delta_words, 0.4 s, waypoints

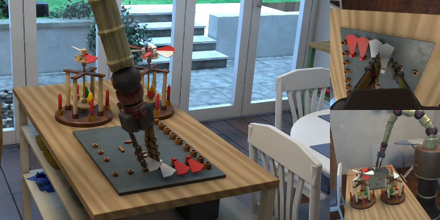R -17 690 1493, 26 95 18, -76 31 -57, 27. Base. Camera 1561, 2 33 94, 100 -5 0

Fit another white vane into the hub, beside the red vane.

R left 29 up 66 away 45 tipnear 8 ccw 26 tipright 1 close 5 B500500500
